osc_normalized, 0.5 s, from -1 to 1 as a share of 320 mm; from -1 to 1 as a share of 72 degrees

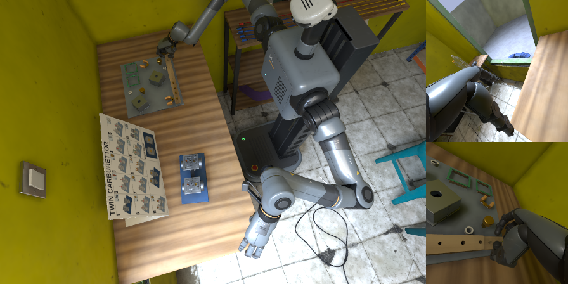R 524 -504 34, 1 0 -100, 82 -57 1, 4, tips 17 32 107, 25 61 109, 6 44 75, -13 41 67. L 423 509 239, 1 0 -100, -64 -77 0, 96, tips 17 13 122, 29 -106 123, 6 -107 125, -18 -107 121. Base. Camera 523 502 1064, -8 -38 -92, -96 29 -3

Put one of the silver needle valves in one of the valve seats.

[0.003, 0.008, -0.003, -0.006, -0.002, 0.006, 0.91, 0.000, 0.000, 0.000, 0.000, 0.000, 0.000, 0.000, 0.000, 0.000, 0.000, 0.000, 0.000, 0.000, 0.000, 0.000, 0.000, 0.000, 0.000, -1.00, 0.000, 0.000, 0.000, 0.000, 0.000, 0.000, 0.000, 0.000, 0.000, 0.000, 0.000, 0.000, 0.000, 0.000, 0.000]
